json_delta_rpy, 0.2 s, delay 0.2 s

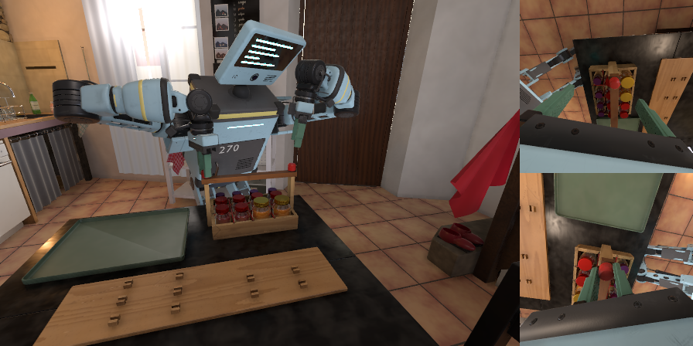R 358 -254 936, -1 -1 -100, -100 -6 1, 25. L 446 34 1018, -9 -14 -99, 80 -59 1, 110. Base. Camera 1021 -483 1172, -79 51 -33, 55 84 -1

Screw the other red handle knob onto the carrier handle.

{"right": {"grip": 0.01}, "left": {"position": {"x": 0.8, "y": -7.2, "z": -2.2}, "rotation": {"roll": 2.6, "pitch": -1.6, "yaw": 1.3}}}
